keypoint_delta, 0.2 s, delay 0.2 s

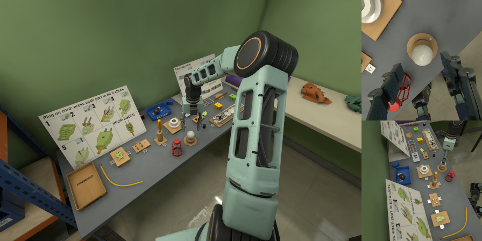R 56 600 588, 0 100 -1, 100 0 9, 69. Camera 1519, 0 68 73, 100 0 0

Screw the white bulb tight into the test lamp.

R501538501509499501491499499
